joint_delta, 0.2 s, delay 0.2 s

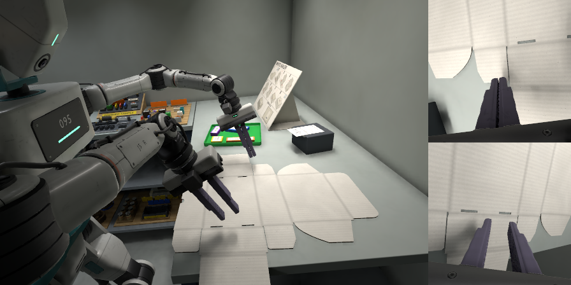R joints 99 34 -99 114 67 -76 -3, 513 -91 68, 48 7 -88, 88 -5 47, 29. L joints 97 41 -100 81 91 -66 -51, 620 216 55, 32 -16 -93, -95 1 -33, 1. Torso joints 312. Base. Camera 509 -562 467, -2 91 -42, 100 -2 -10

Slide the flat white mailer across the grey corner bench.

R495523478313568537299471 L500511464533390522537499
